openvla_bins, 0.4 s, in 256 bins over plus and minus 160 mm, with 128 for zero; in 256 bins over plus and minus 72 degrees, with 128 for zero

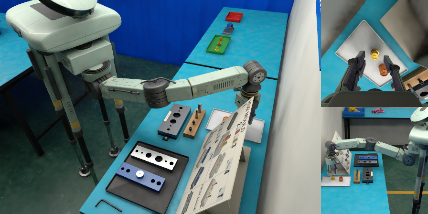R 353 59 1059, 4 76 65, -92 28 -26, 50. Base. Camera 1620, -4 -76 -65

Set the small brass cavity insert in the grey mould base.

128 136 134 128 128 128 78 128 128 128
